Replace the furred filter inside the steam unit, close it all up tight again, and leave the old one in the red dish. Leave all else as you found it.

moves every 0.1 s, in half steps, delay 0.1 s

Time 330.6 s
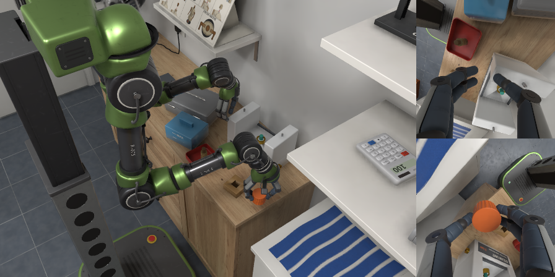C545 R538770458492600499401492495036t500473645i512526646m488526646e446726425 L508757539497600494557507582027t500522646i512479647m488479647e417724523

R471480672503434500500 L354546563501504501500
R469482671503440500500 L358548570
R477488672503450500500 L367548576
R489494674503458500500 L381546576500502500500
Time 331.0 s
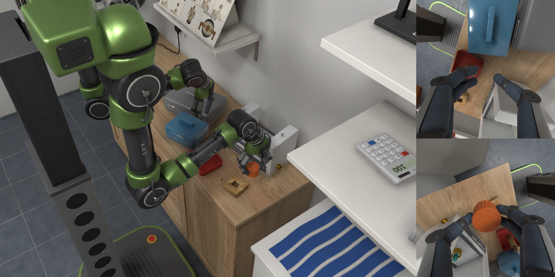C545 R534767485493600496408492461036t500473645i512526646m488526646e455726429 L485765550496600494559507581027t500522646i512479647m488479647e394726521

R508502673501466501500 L406536565
R527508670501472501500 L432526551503502500500
R547514664501478501500 L462514530
R560516657503484500500
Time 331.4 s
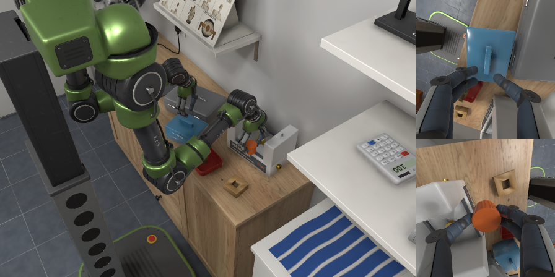C545 R537768512492600494416491446036t500473645i512526646m488526646e468724443 L472770560496600495559507580027t500522646i512479647m488479647e384726517

R566516637503488500500 L493502504
R563518612 L497500500500500500500
R546524572501494499500
R528532540
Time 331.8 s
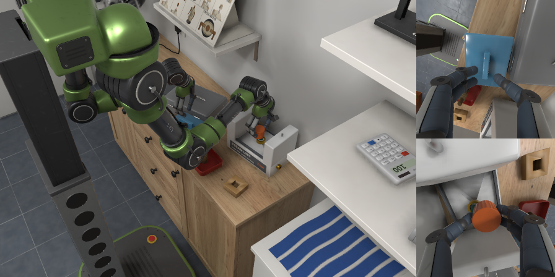C545 R547772532492600494420490441036t500473645i512526646m488526646e481718459 L472770560496600495559506580027t500522646i512479647m488479647e384726517

R513540516
R504542504
R501530499
hold
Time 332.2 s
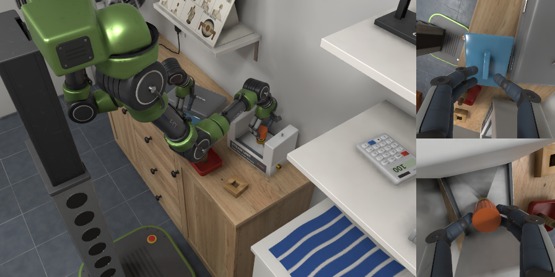C545 R548778535493600494420491440036t500473645i512526646m488526646e482716461 L472770560496600495559506580027t500522646i512479647m488479647e384726517

hold
R499500499
hold
hold
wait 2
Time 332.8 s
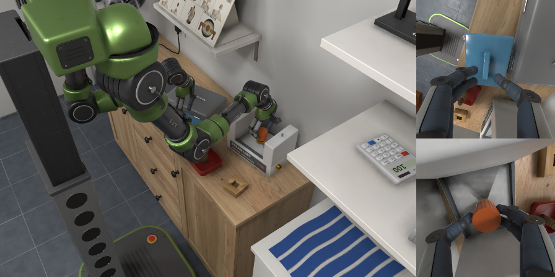C545 R548779534493600495420491440036t500473645i512526646m488526646e482717461 L472770560496600495559506580027t500522646i512479647m488479647e384726517

L499500496
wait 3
R503504500496500510500
R507508501491500517500 L499498499
R507508501490500516500
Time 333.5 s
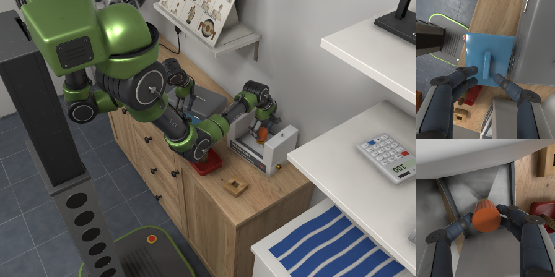C545 R548779534492600494420490441036t500473645i512526646m488526646e483716461 L472771560496600495559506580027t500522646i512479647m488479647e384726517

R503508500493500510500
R497506497
R494502494500500500500
R492502491506500494500
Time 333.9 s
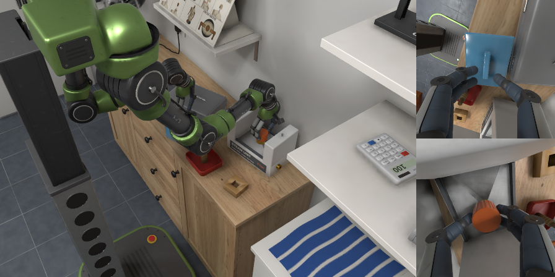C545 R549781535485598490421482441036t500473645i512526646m488526646e487713465 L472771560496600495559507580027t500522646i512479647m488479647e384726517

R493504493510500487500
R496506496510500487500
R497508497507500490500
R499506499
